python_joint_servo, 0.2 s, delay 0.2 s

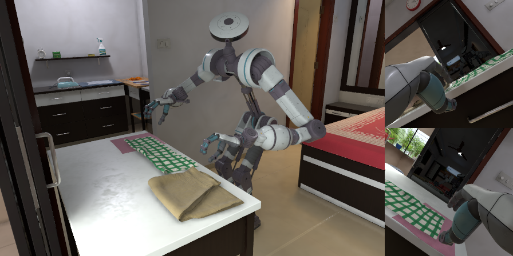R joints 66 45 -59 136 -7 -75 66, 656 -62 971, 58 9 -81, 80 13 59, 78, tips 21 9 153, 30 108 154, 5 108 154. L joints -2 34 11 128 -24 -15 59, 590 383 874, 80 -1 -59, -59 0 -80, 50, tips 21 -23 153, 30 -93 154, 6 -93 155. Torso joints 437. Base. Camera 1290 1364 1394, -51 -81 -30, -84 54 -3
right.servo_j([1.146, 0.782, -1.021, 2.382, -0.121, -1.306, 1.145])
right.gripper.move(0.078)
right.move_thumb(0.021, 0.009, 0.153)
right.move_index(0.030, 0.108, 0.154)
right.move_middle(0.005, 0.108, 0.154)
left.servo_j([-0.042, 0.593, 0.197, 2.241, -0.416, -0.254, 1.028])
left.gripper.move(0.050)
left.move_thumb(0.021, -0.023, 0.153)
left.move_index(0.030, -0.093, 0.154)
left.move_middle(0.006, -0.093, 0.155)
torso.move(0.437)
base.move(0.000, 0.000, 0.000)

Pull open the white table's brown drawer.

right.servo_j([1.146, 0.781, -1.021, 2.382, -0.123, -1.306, 1.147])
right.gripper.move(0.086)
right.move_thumb(0.021, 0.004, 0.153)
right.move_index(0.030, 0.111, 0.154)
right.move_middle(0.005, 0.111, 0.154)
left.servo_j([-0.022, 0.516, 0.232, 2.242, -0.120, -0.233, 0.688])
left.move_index(0.030, -0.094, 0.154)
left.move_middle(0.006, -0.092, 0.154)
